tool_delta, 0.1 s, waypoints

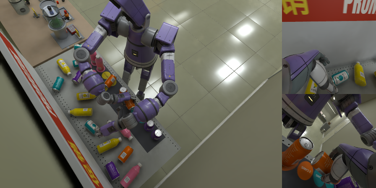R -7 1111 456, 37 92 -9, 83 -28 48, 51, tips 16 12 125, 21 79 125, 4 79 125, -12 77 121. L -162 1033 264, -40 84 36, 74 6 67, 77, tips 15 0 125, 21 -93 126, 4 -93 125, -12 -93 122. Base. Camera 1214, 6 90 42, 100 -7 0

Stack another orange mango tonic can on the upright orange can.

R504508464494478483485t501530494i500484497m501489498r500497500 L500500500500500500501t499500499i500500499m500500500r500500500 B500500500
